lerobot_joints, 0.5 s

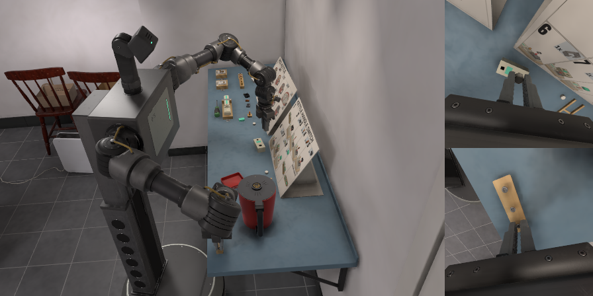R joints 78 22 -126 118 -58 -28 -94, 347 -183 25, 0 -1 -100, 99 11 0, 8. L joints 95 63 -122 95 -62 0 -23, 459 503 123, 0 0 -100, 58 -82 0, 16. Torso joints 831. Base. Camera 623 -1080 1219, -19 77 -61, 98 19 -7
{"right_j1.pos": 78.2, "right_j2.pos": 21.6, "right_j3.pos": -125.7, "right_j4.pos": 118.1, "right_j5.pos": -58.4, "right_j6.pos": -27.6, "right_j7.pos": -94.1, "right_grip.pos": 7, "left_j1.pos": 95.0, "left_j2.pos": 62.7, "left_j3.pos": -122.1, "left_j4.pos": 95.1, "left_j5.pos": -62.1, "left_j6.pos": -0.2, "left_j7.pos": -23.1, "left_grip.pos": 14, "t1.pos": 831.0, "forward.pos": 0.0, "left.pos": 0.0, "turn_left.pos": 0.0}

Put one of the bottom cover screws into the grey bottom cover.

{"right_j1.pos": 81.4, "right_j2.pos": 21.7, "right_j3.pos": -124.6, "right_j4.pos": 121.9, "right_j5.pos": -60.8, "right_j6.pos": -25.9, "right_j7.pos": -90.3, "right_grip.pos": 5, "left_j1.pos": 94.9, "left_j2.pos": 62.7, "left_j3.pos": -122.1, "left_j4.pos": 95.0, "left_j5.pos": -62.1, "left_j6.pos": -0.2, "left_j7.pos": -23.1, "left_grip.pos": 8, "t1.pos": 831.1, "forward.pos": 0.0, "left.pos": 0.0, "turn_left.pos": 0.0}
